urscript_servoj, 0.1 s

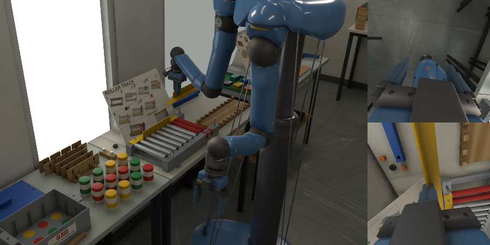R joints 66 7 106 0 -113 71, 235 -573 154, 0 0 -100, -67 74 0, 3. L joints 40 -15 127 0 -103 -1, 302 401 148, 13 11 -99, 64 -77 0, 94. Torso joints 777. Base. Camera 623 1502 1081, -18 -87 -47, -98 19 2
servoj([1.1601, 0.1292, 1.8469, -0.0019, -1.9793, 1.2453]) # right
rq_move(246) # right
servoj([0.6991, -0.2572, 2.2196, 0.0011, -1.7922, -0.0090]) # left
rq_move(0) # left
set_torso([0.777])
set_base([0.000, 0.000, 0.0000])

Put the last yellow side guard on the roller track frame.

servoj([1.0006, 0.1002, 1.8796, -0.0012, -1.9829, 1.3963]) # right
rq_move(254) # right
servoj([0.7026, -0.2571, 2.2190, 0.0029, -1.7920, -0.0119]) # left
set_base([0.000, 0.000, 0.0001])
